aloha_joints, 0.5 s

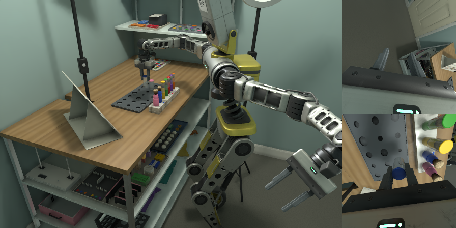R joints 80 71 -75 106 -92 96 -28, 414 -350 965, 1 0 -100, -89 45 -1, 29. L joints 85 129 -74 50 128 -88 -37, 63 757 1089, 71 4 -70, 45 -80 41, 50. Torso joints 405. Base. Camera 360 1239 1606, -6 -87 -49, -100 7 0
[1.480, 2.247, -1.288, 0.870, 2.242, -1.532, -0.645, 0.46, 1.401, 1.231, -1.317, 1.850, -1.607, 1.673, -0.494, 0.27, 0.405, 0.000, 0.000, 0.000]

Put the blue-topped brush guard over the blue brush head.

[1.479, 2.248, -1.287, 0.871, 2.242, -1.532, -0.645, 0.46, 1.486, 1.267, -1.224, 2.172, -1.439, 1.805, -0.187, 0.00, 0.405, 0.000, 0.000, 0.000]
